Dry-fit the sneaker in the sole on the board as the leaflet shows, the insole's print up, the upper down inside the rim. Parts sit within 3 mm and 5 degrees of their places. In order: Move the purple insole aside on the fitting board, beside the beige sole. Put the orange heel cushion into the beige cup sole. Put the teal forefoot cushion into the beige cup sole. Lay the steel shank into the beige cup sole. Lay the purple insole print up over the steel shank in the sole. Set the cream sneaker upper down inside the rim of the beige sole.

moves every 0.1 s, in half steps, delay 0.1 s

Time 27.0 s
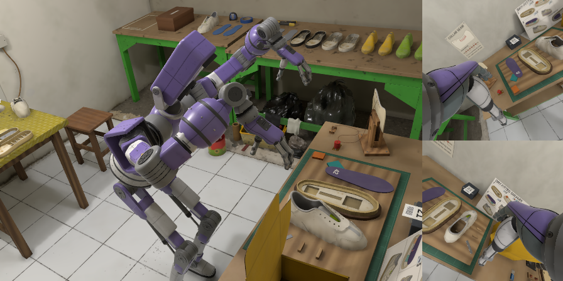C534 R526668476500600500586500449096t515488623i521606624m504606625r487607622e445655458 L562668597500600500414500552096t515512623i521394624m504394625r487393622e518668661

hold
B500501497
B500502489
B501504477
B501506465
B501508454
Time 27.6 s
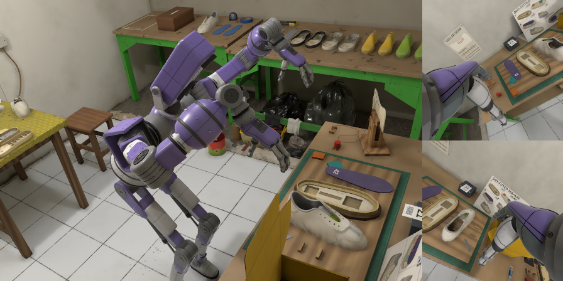C534 R519668470500600500582500442096t515488623i521606624m504606625r487607622e439655458 L564668587500600500418500558096t515512623i521394624m504394625r487393622e523668657

B501510445
B502512437
B503513429
B503514423
B503514421
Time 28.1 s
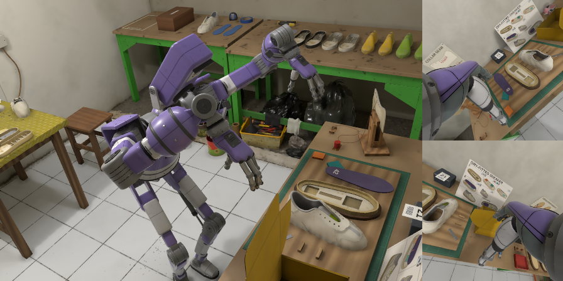C534 R495668454500600500565500424096t515488623i521606624m504606625r487607622e415655462 L567669557500600500435500576096t515512623i521394624m504394625r487393622e543668635

B503514418
B503514418
B502514421
B502514424
B502513429
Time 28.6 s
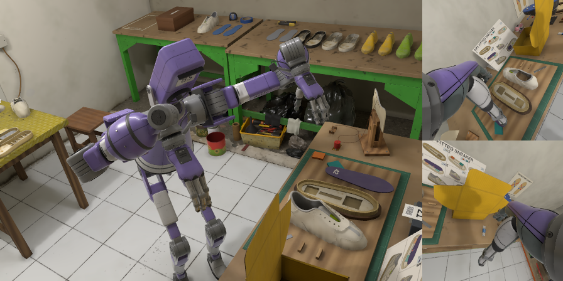C534 R465668444500600500543500410096t515488623i521606624m504606625r487607622e388655473 L562669524500600500457500590096t515512623i521394624m504394625r487393622e561668602

B502512434
B502510442
B502508453
B501507462
B501505472
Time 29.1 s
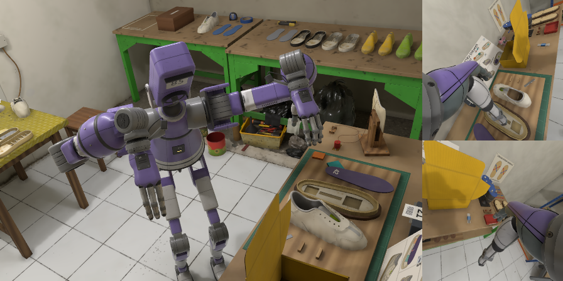C534 R442668441500600500525500403096t515488623i521606624m504606625r487607622e372655486 L552669501500600500476500597096t515512623i521394624m504394625r487393622e566668578

B500503484
hold
hold
hold
hold
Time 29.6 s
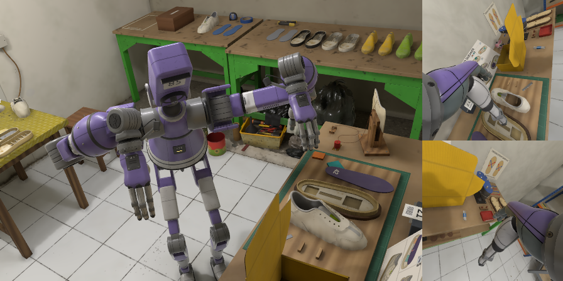C534 R438668441500600500522500402096t515488623i521606624m504606625r487607622e370655488 L550668498500600500478500598096t515512623i521394624m504394625r487393622e567668575

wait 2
Li501500500r500507501
Li502500500m501500500r500533498
Lm502500500r502561474
Li502500500r502554453
Lr504528451
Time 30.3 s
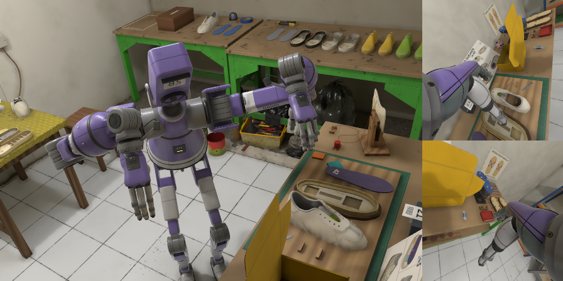C534 R438668441500600500522500402096t515488623i521606624m504606625r487607622e370655488 L550669498500600500478500598096t515512623i523394624m506394625r489454596e567668575

Lr501507474
hold
Lr500500495
L507508504500504500500t500495501i500508501m500505500r500499496
L523526515500510500500t500490501m500511500
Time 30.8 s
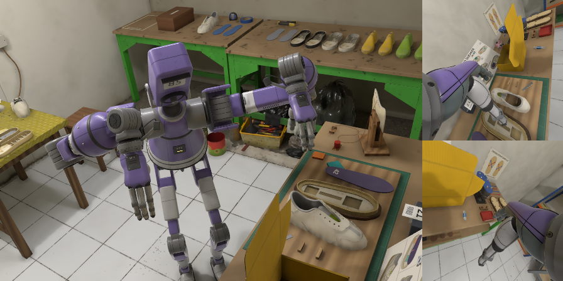C534 R438668441500600500522500402096t515488623i521606624m504606625r487607622e370655488 L551669498500600500479500598096t515511623i524397625m506395625r490460567e567669575

L547552532502518501500t500492501i500507500m500511500
L573574550501528502500t500494500i500505500m500505500
L593590559501536502500t500496500i500502500
L600596565501540502500t500487501i499506501m500505500r500500498
L603598568502542501500t500499500i500501500m500502500r501500500
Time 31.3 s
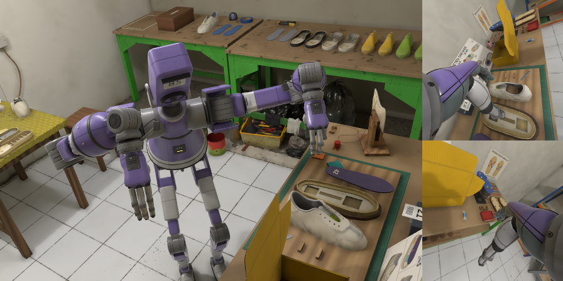C534 R438668441500600500522500402096t515488623i521606624m504606625r487607622e370655488 L570688511499600502505498600077t515498625i524406626m506406625r490460566e566680595

L605598569502542501500e488526551
Re502502499 L604596567502542501500r500500501e493520525
L606598567502542501500
L601596564501540498500
L591600561502538499500
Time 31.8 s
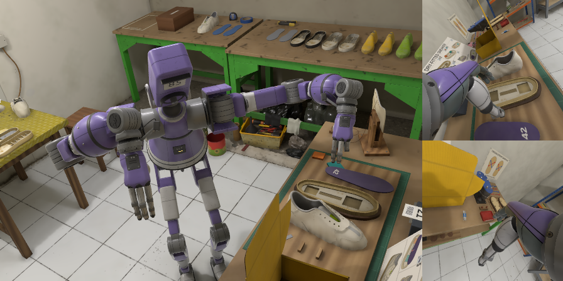C534 R438668441500600500522500402096t515488623i521606624m504606625r487607622e370655487 L597714529498600503541498591078t515500624i524407625m506407625r490460566e564684601

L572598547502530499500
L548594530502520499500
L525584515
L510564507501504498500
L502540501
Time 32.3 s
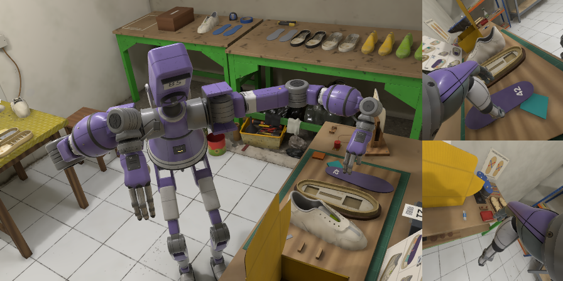C534 R438668441500600500522500402096t515488623i521606624m504606625r487607622e370655487 L608735536498600505555497584078t515500624i524407625m506407625r490460566e566683594

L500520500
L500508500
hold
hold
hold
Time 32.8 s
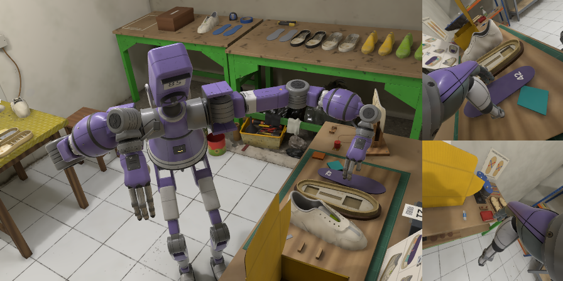C534 R438668441500600500522500402096t515488623i521606624m504606625r487607622e370655487 L608739536499600504555497583078t515500624i524407625m506407625r490460566e566683594

L480492497
L464488494498498499500
L466494497498498501500
L480504498
L490508497
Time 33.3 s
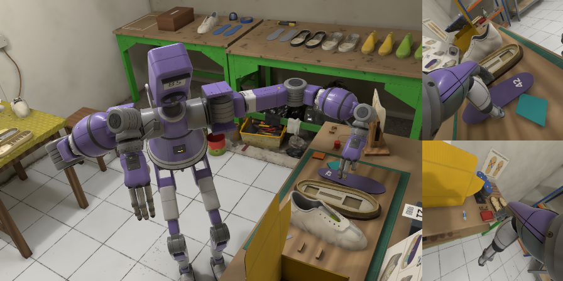C534 R438668441500600500522500402096t515488623i521606624m504606625r487607622e370655487 L602738535499600503554498584078t515500624i524407625m506407625r490460566e565684600

hold
hold
hold
L496516501
Re500498500 L492530500e498510506
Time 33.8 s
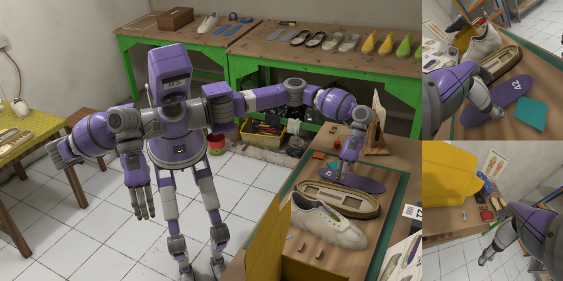C534 R438668441500600500522500402096t515488623i521606624m504606625r487607622e370655487 L601741535498600503554498584078t515500624i524407625m506407625r490460566e565684600

L494536500
L496532499
L499522502
L500510500
hold
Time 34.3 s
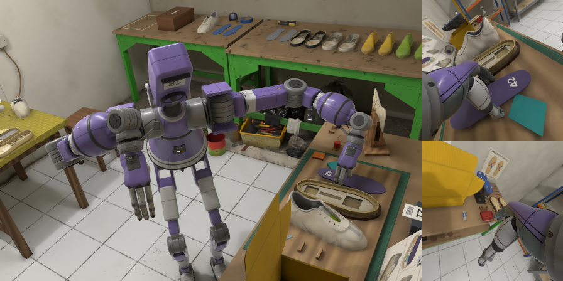C534 R438668441500600500522500402096t515488623i521606624m504606625r487607622e370655487 L600746535498600503554498584078t515500624i524407625m506407625r490460566e565685600

Lm500499500
Lm500498500
hold
Lt500497500i500503500m500502500
Lt500494500i500505500m500505500
Li500505500
Lt500495500i500505500m500505500
Lt500495500i500505500m500505500
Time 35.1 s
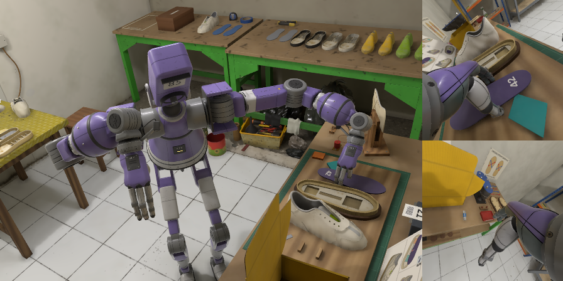C534 R438668441500600500522500402096t515488623i521606624m504606625r487607622e370655487 L600746535498600503554499584069t515495624i524412625m506410625r490460566e565685600

Lt500495500i500505500m500505500
Lt499500500i500501500m500505500
hold
Lt500498500i500501500m500501500
Lt501492500i500503500m500502500r500500499
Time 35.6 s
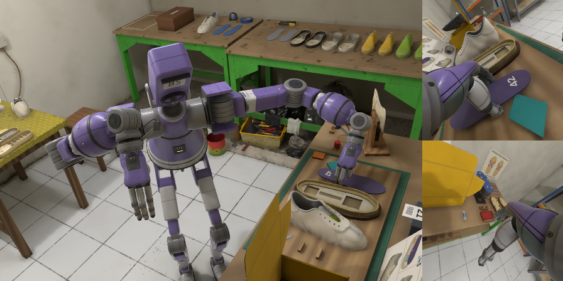C534 R438668441500600500522500402096t515488623i521606624m504606625r487607622e370655487 L600746535498600503554499584064t515492624i524414625m506412625r490460566e565685600

Lt501487500i499506500m500504500r500500497
Lt501487500m500506500
Li499508500m500507500r500500497
Lr500500497
hold
Lr500500497
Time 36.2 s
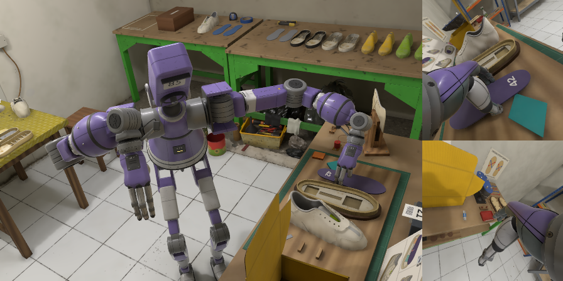C534 R438668441500600500522500402096t515488623i521606624m504606625r487607622e370655487 L600746535498600503554499584063t515491625i524415625m506413625r490460561e565685600

hold
Li500507500r500499497
L499490502
L499476502
L495458503r500499498
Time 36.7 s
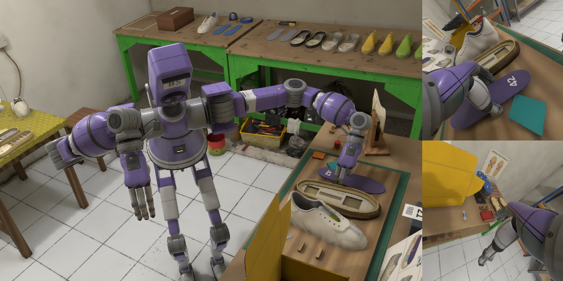C534 R438668441500600500522500402096t515488623i521606624m504606625r487607622e370655487 L600744535498600503554498584063t515491625i524415625m506413625r490459558e564685601

L483452508
L455460521498500499500
L427476538496500501500
L405490550e451520594
L388496558495500503500
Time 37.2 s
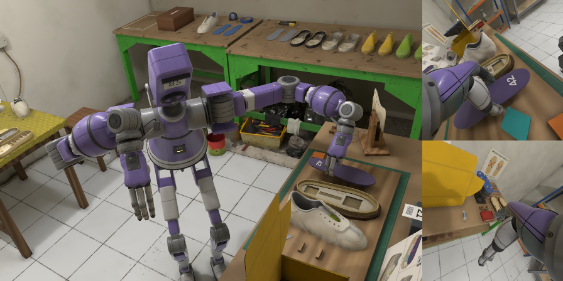C534 R438668441500600500522500402096t515488623i521606624m504606625r487607622e370655487 L583736544499600501554500584062t515492625i524415625m506413625r490458556e557687617

L382500558495500503500
L384504559495500503500
L404520548e431516570
L430540536497500503500
L461552520
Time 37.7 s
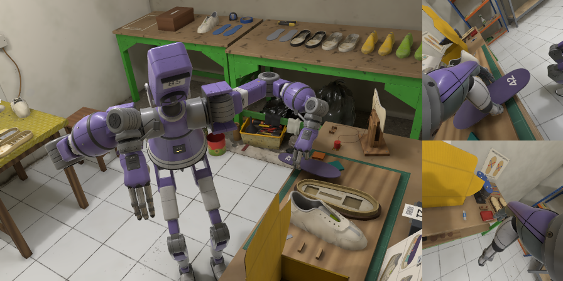C534 R438668441500600500522500402096t515488623i521606624m504606625r487607622e370655488 L559741556498600498554503584062t515492625i524415625m506413625r490458556e540691637

L486550506
L498534501
L500516500
hold
hold
